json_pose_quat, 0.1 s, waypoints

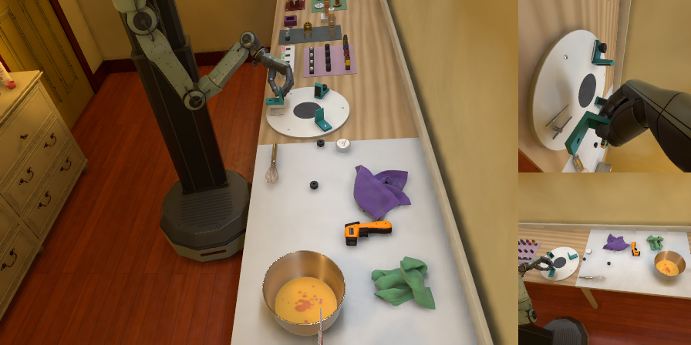R 163 477 95, 81 -14 -57, 13 99 -6, 7, tips 20 40 148, 28 68 150, 5 65 149, -16 61 146. Base. Camera 1621 336 1074, -72 -1 -70, 12 98 -14
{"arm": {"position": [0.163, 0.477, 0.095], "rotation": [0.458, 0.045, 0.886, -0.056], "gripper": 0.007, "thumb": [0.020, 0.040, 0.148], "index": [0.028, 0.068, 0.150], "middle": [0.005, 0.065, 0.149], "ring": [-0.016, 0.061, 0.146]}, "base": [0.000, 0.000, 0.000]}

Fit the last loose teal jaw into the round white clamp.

{"arm": {"position": [0.163, 0.478, 0.090], "rotation": [0.456, 0.046, 0.887, -0.058], "gripper": 0.000, "thumb": [0.023, 0.057, 0.142], "index": [0.027, 0.056, 0.145], "middle": [0.005, 0.061, 0.147], "ring": [-0.016, 0.062, 0.146]}}
